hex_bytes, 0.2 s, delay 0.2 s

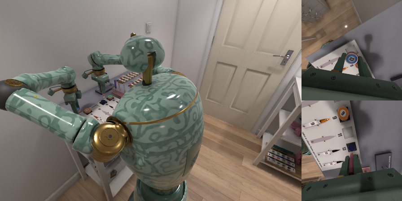R -289 519 801, 1 100 -1, -82 1 57, 11. L -399 545 646, 0 100 0, -22 0 97, 36. Base. Camera 625, 2 59 81, 100 -3 0

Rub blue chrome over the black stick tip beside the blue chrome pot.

805800800800800800FFF800800800800800800CC2800800800
